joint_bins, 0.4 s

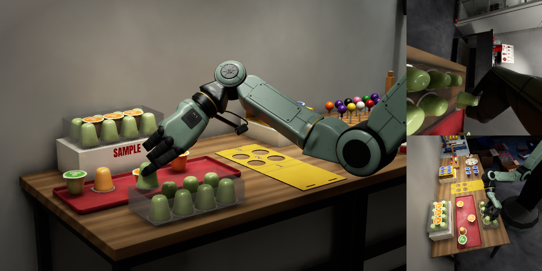R joints 9 29 84 50 -86 -118, 756 58 108, 70 14 -70, -20 98 0, 16, tips 20 33 149, 20 81 150, 8 54 76, -14 52 67. Torso joints 624. Camera 9 1258 588, 44 -85 -28, -89 -46 -1

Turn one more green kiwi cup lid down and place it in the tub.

128 127 107 128 137 114 3 128 128 128 128 128 128 128 128 128 128 128 128 128
